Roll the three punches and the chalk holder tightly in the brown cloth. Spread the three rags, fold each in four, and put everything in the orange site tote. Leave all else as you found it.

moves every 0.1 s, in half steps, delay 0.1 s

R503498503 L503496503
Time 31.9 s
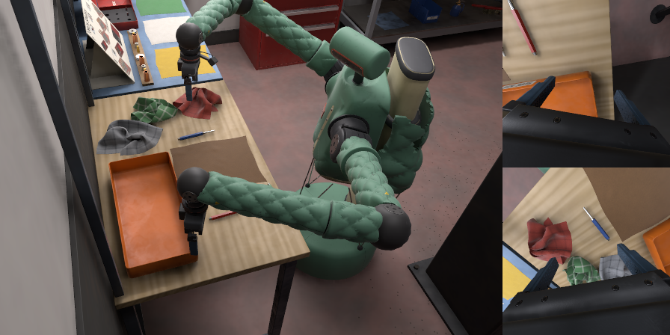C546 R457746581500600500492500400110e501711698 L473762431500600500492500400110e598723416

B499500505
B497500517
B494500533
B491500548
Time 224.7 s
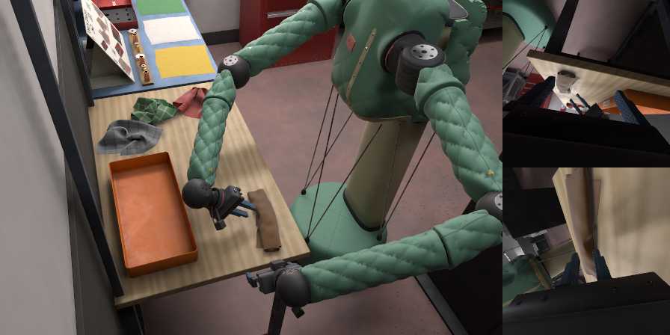C546 R511779467573564523439576481025e496719578 L524772410480574564405500470110e653689404

R487482499495500514500
R489484498495500514500
R490484499495500514500
R493486499496500510500
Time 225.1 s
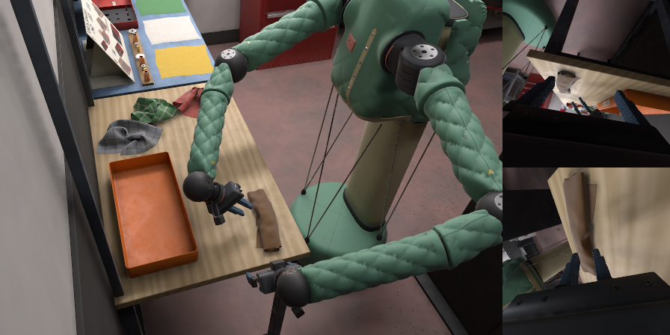C546 R508776466565573521431568477025e494713579 L524772409480574564405500470110e653689404

R496490502497500506500
R499494501500500503500
R500496503
hold
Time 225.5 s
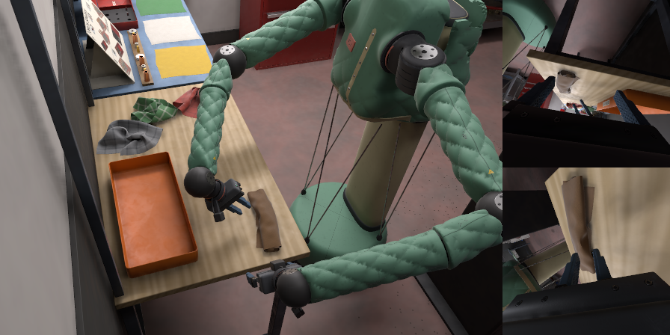C546 R507774466561577520427564476025e493711580 L524772409480574564405500470110e653689404

hold
R504496504496496502526
R506496505495492503500
R512498508489484506500
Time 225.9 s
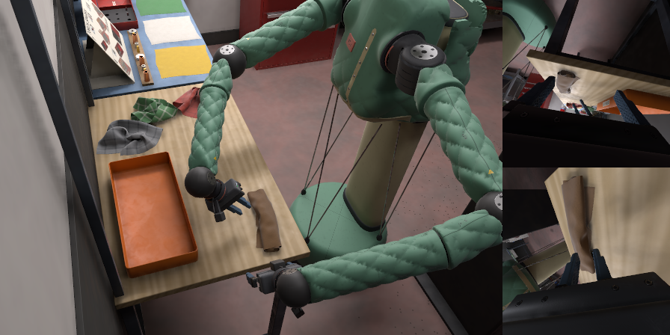C546 R507774466560577520427563474025e492710580 L524772409480574564405500470110e653689404

R516498509483476507500
R518498510481470507500
R516498509481470510500
R517498508481470510500
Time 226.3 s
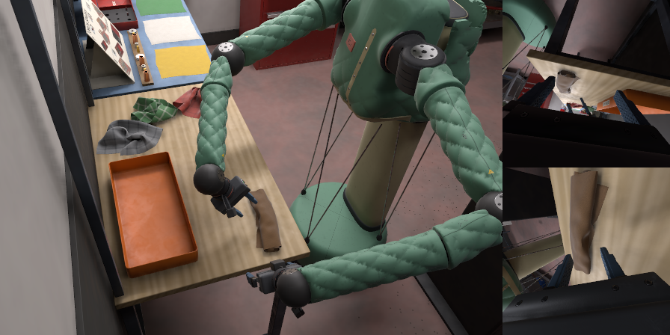C546 R510775467553582521431556454051e491709582 L524772410480574564405500470110e653689404

R519498509479470508500
R519498509479470508500
R516498509481470510500
R516498509481468510500
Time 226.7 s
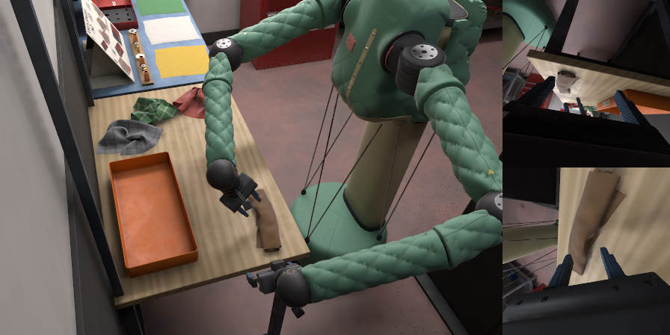C546 R513775468543589519440543433051e489707584 L524772409480574564405500470110e653689404

R519498509481468510500
R520498507479468508500
R517498508481470507500
R517498508482470508500
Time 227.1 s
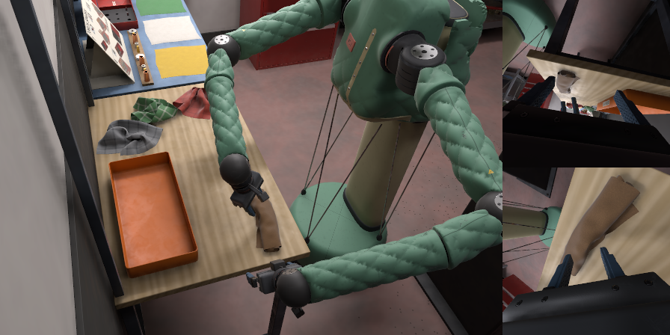C546 R517775470533593514455529415051e487705587 L524772409480574564405500470110e653689404

R517498508481470510500
R519500506482468511500
R517502508485468511500
R517504508488468511500
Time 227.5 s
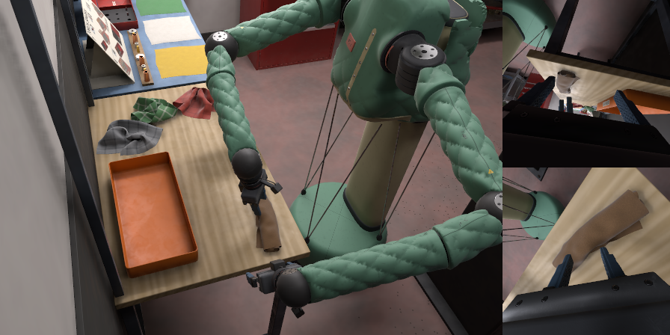C546 R520776471523597508474515405051e485704590 L524772410480574564405500470110e653689404

R515508508491466510500
R516508509492466512500
R516508509491466513500
R516506509491466513500
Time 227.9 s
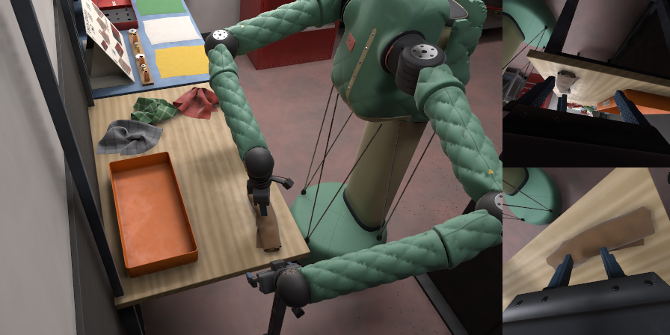C546 R523778472514599506497507400051e485702590 L524772409480574564405500470110e653689404

R517508508492466512500
R516510506492468512500
R516510506491468510500
R513516506493476507500
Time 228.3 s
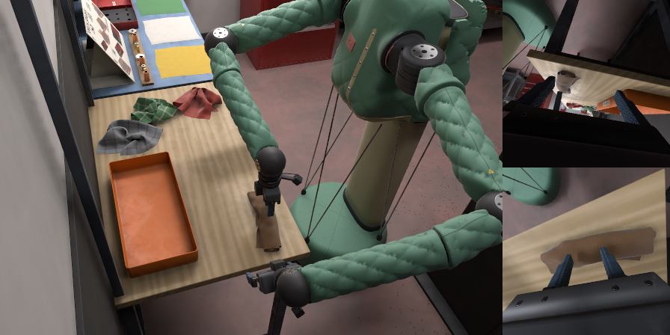C546 R526780473504600502521501402051e485700590 L524772410480574564405500470110e653689404

R510522507496486504500
R507520504497492503500
R503512503
R503506503
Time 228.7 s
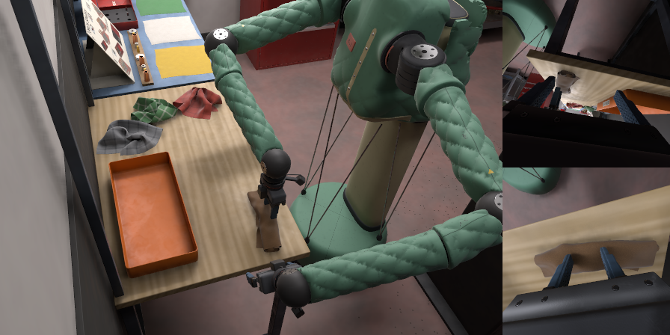C546 R528785473501600499531499405051e485701590 L524772409480574564405500470110e652689404

hold
hold
hold
hold
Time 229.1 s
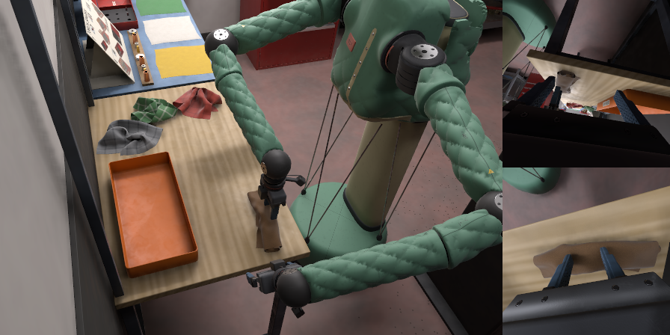C546 R528785473500600499531499405052e485701590 L524772410480574564405500470110e652689404

hold
hold
hold
hold
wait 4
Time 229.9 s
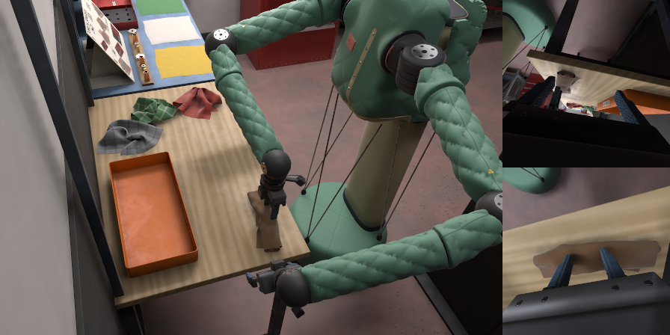C546 R528785473500600499531499405052e485701590 L524772410480574564405500470110e652689404

hold
hold
hold
hold
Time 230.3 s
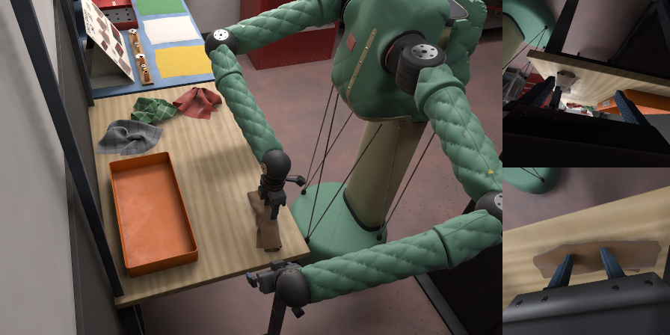C546 R528786473501600500531499405051e485701590 L524772409480574564405500470110e652690404

hold
hold
hold
hold
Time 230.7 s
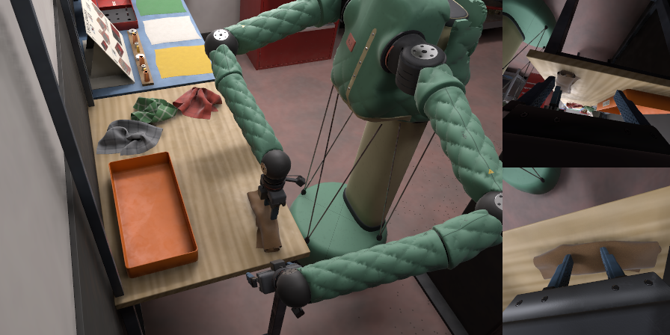C546 R528786473501600499531499405051e485701590 L524772409480574564405500470110e653689404

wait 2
R499498501
R494498500
R492500500
R492500500
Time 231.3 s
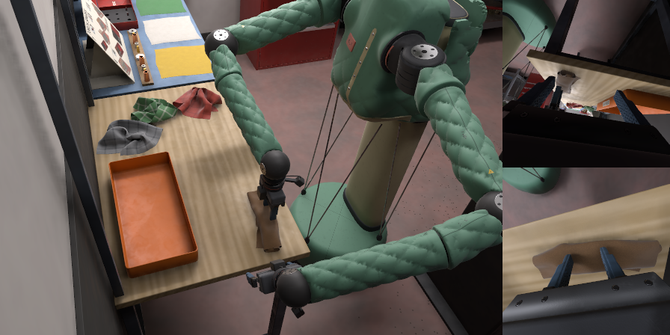C546 R527786473501600500531499405051e485702590 L524772409480574564405500470110e652689404

R492500500
R493498499
R493498499
R493500499
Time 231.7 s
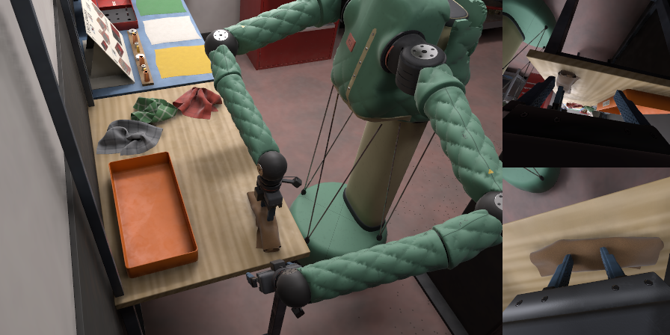C546 R525786472501600500531499405051e485702590 L524772409480574564405500470110e652689404

R492500500
R492500500
R492500500
R493500499
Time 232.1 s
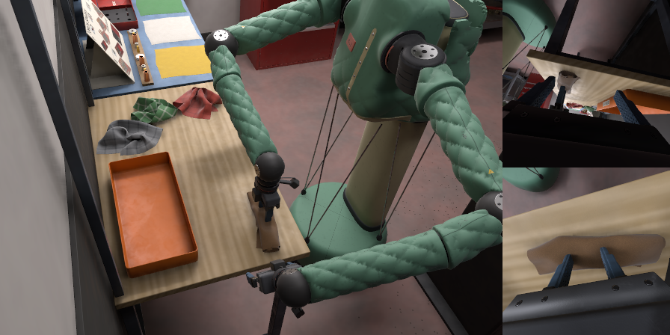C546 R523787472501600500531499405051e485702590 L524772409480574564405500470110e653689404

R493498499
R493498499
R492498500
R492498500
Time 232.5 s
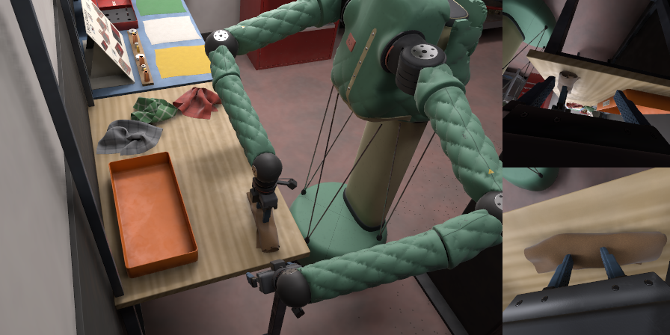C546 R522787471501600500531499405052e485702590 L524772409480574564405500470110e652689404

R492500500
R493500499
R493498499
R490498499
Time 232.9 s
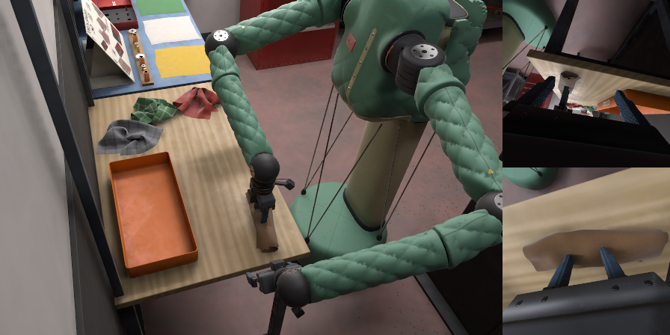C546 R520787471501600500531499405052e485702590 L524772410480574564405500470110e652689404

R490500499
R493498499
R493498499
R493498499
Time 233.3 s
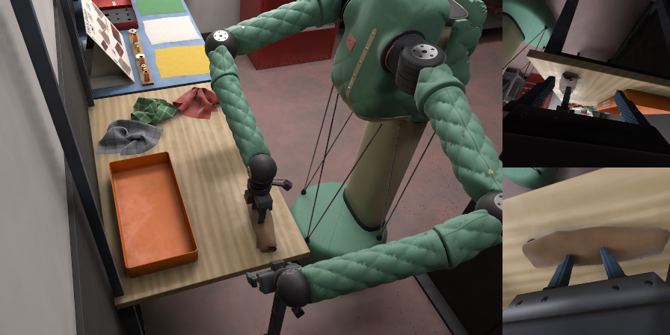C546 R518787470501600500531499405051e485702590 L524772410480574564405500470110e652689404

R492498500
R492498500
R492500500
R493498499
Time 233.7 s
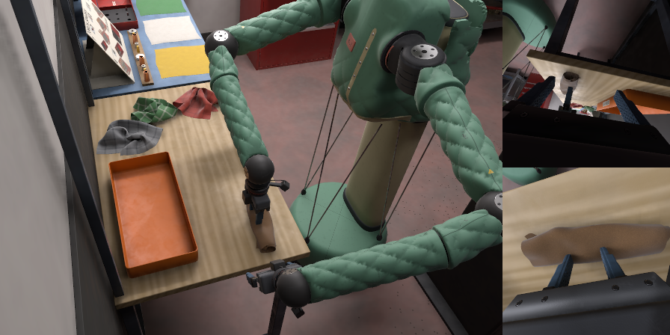C546 R516788470501600499531499405051e485702590 L524772409480574564405500470110e652689404

R493498499
R493498499
R496498502
hold
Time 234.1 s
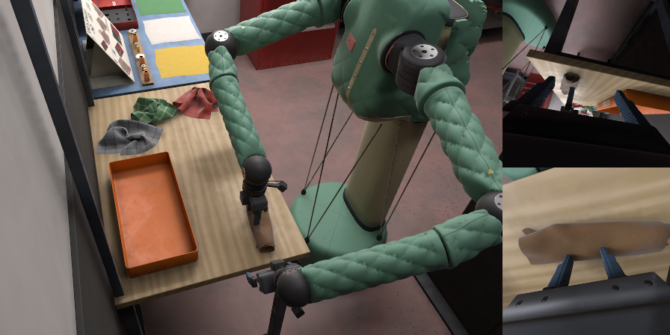C546 R514788469501600499531499405051e485703590 L524772409480574564405500470110e652689404

hold
hold
R503492503
R503484503501502501500
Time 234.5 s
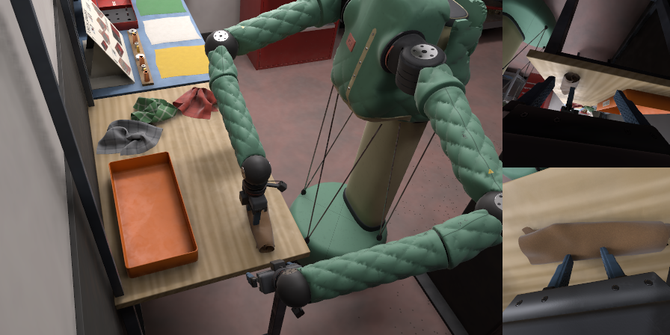C546 R514788469501600499531499405051e485703590 L524772410480574564405500470110e653689404

R507474504
R514468505
R526474510
R535484512
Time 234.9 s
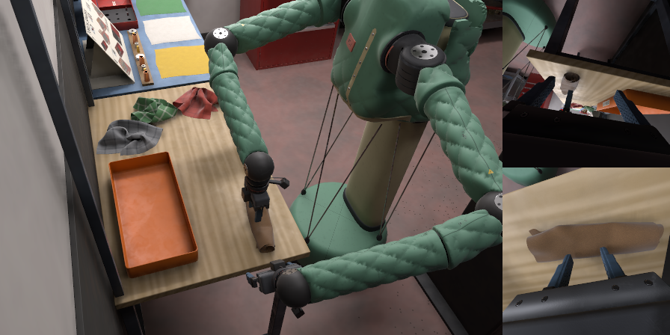C546 R516783469500600500530500405051e485700590 L524772409480574564405500470110e653689404

R538498515
R533508514501500501500
R523512510
R514510505
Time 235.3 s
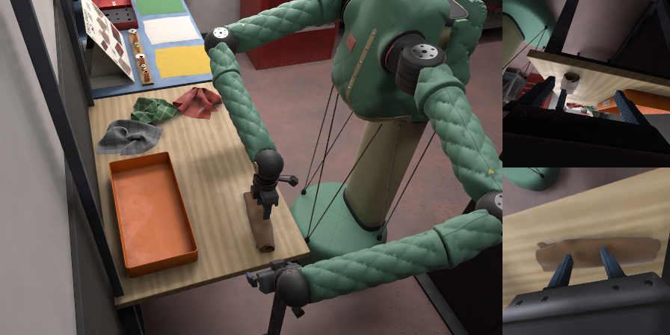C546 R523784472500600501530501405051e485700590 L524772410480574564405500470110e653689404

hold
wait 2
R500498503
hold
R502500504
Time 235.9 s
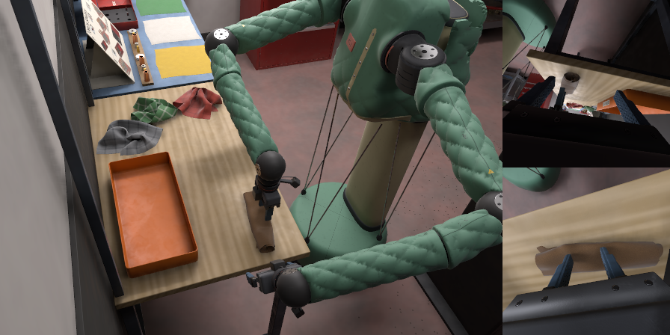C546 R524785472500600501530501405051e485700589 L524772410480574564405500470110e653689404

R503500503
R501500501
R501500501
hold
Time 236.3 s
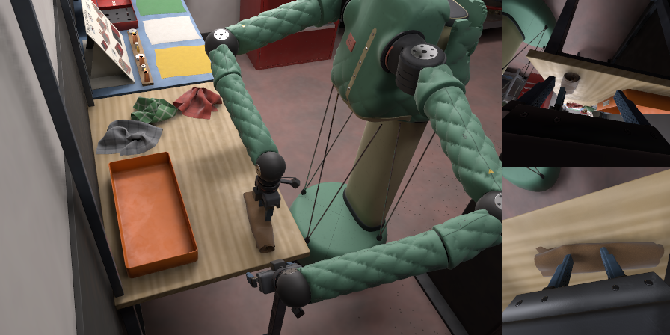C546 R524786472500600501530501405051e485701589 L524772409480574564405500470110e653689404

R502500504
R500500503
R494500500
R493500499
